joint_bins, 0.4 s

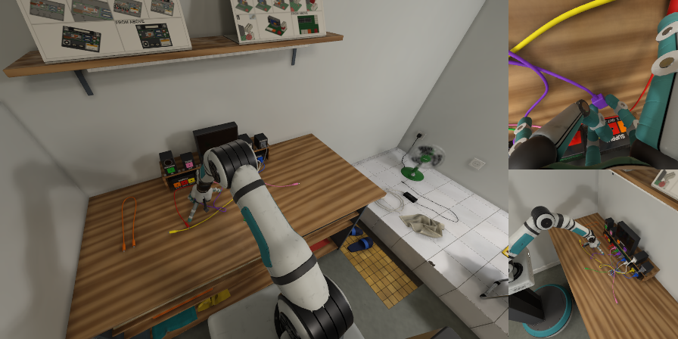R joints -10 55 85 21 22 -42, 732 149 27, 30 19 -93, 79 51 36, 37, tips 0 28 99, 112 -36 129, 19 20 148, -14 19 147, -112 -36 129. Torso joints 714. Base. Camera 19 154 866, 67 -30 -68, -41 -91 0

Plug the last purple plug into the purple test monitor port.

134 121 134 169 130 67 36 128 128 128 128 128 128 128 128 128 128 128 128 128 128 128 128 128 128 128
